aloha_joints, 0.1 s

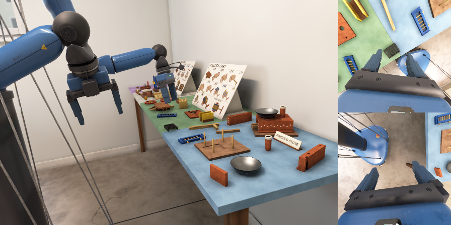R joints -2 -18 130 19 -109 79, 315 -137 224, 2 31 -95, 94 32 13, 94. L joints 19 7 92 11 -92 138, 496 311 148, 17 -15 -97, -41 -91 6, 67. Torso joints 845. Base. Camera 529 -719 376, -4 96 -27, 100 2 -9
[0.328, 0.118, 1.609, 0.196, -1.609, 2.413, 0.71, -0.042, -0.320, 2.270, 0.333, -1.896, 1.380, 1.00, 0.845, 0.000, 0.000, 0.000]

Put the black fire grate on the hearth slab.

[0.224, 0.204, 1.456, 0.007, -1.697, 2.248, 0.71, -0.196, -0.276, 2.269, 0.106, -1.959, 1.166, 1.00, 0.845, 0.000, 0.000, 0.000]
